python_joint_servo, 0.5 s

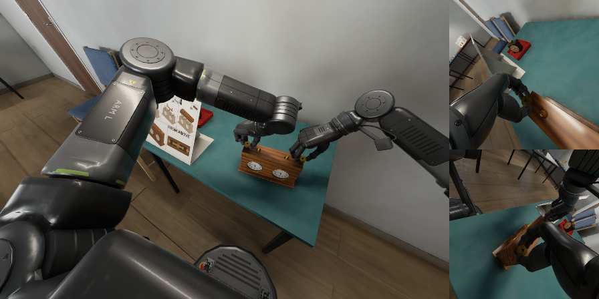R joints 80 32 -71 80 110 -83 -64, 488 -88 926, 0 0 -100, -34 94 0, 17, tips 15 32 124, 24 64 125, 6 65 124, -10 43 56, -22 42 51. L joints 109 17 -112 100 79 -100 141, 484 109 926, 0 0 -100, -47 -88 0, 17, tips 15 -32 124, 24 -64 125, 6 -64 125, -10 -43 56, -22 -42 51. Torso joints 261. Base. Camera 101 31 1346, 59 27 -76, 39 -92 -3
right.servo_j([1.403, 0.555, -1.240, 1.399, 1.918, -1.446, -1.117])
right.gripper.move(0.017)
right.move_thumb(0.015, 0.032, 0.124)
right.move_index(0.024, 0.064, 0.125)
right.move_middle(0.006, 0.065, 0.124)
right.move_ring(-0.010, 0.043, 0.056)
right.move_little(-0.022, 0.042, 0.051)
left.servo_j([1.906, 0.300, -1.948, 1.741, 1.375, -1.747, 2.466])
left.gripper.move(0.017)
left.move_thumb(0.015, -0.032, 0.124)
left.move_index(0.024, -0.064, 0.125)
left.move_middle(0.006, -0.064, 0.125)
left.move_ring(-0.010, -0.043, 0.056)
left.move_little(-0.022, -0.042, 0.051)
torso.move(0.261)
base.move(0.000, 0.000, 0.000)

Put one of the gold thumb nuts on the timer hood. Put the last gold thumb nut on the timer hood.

right.servo_j([1.393, 0.561, -1.240, 1.409, 1.908, -1.429, -1.104])
right.gripper.move(0.002)
right.move_thumb(0.016, 0.049, 0.118)
right.move_index(0.023, 0.055, 0.122)
right.move_middle(0.006, 0.056, 0.121)
right.move_little(-0.021, 0.042, 0.051)
left.servo_j([1.900, 0.303, -1.953, 1.748, 1.362, -1.738, 2.462])
left.gripper.move(0.002)
left.move_thumb(0.016, -0.050, 0.118)
left.move_index(0.023, -0.055, 0.122)
left.move_middle(0.006, -0.054, 0.121)
left.move_ring(-0.011, -0.042, 0.056)
